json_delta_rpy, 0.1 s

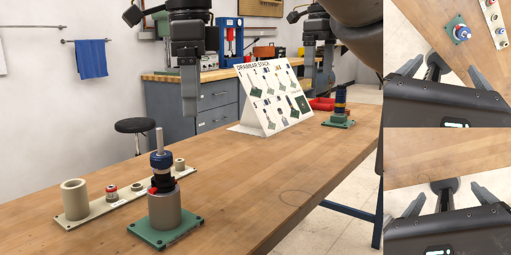R 330 -121 1072, 0 0 -100, 0 -100 0, 110. L 376 297 1063, 0 0 -100, 62 -78 0, 110. Base. Camera 46 660 1154, 65 -71 -27, -74 -67 -4

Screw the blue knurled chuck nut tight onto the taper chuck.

{"done": true}
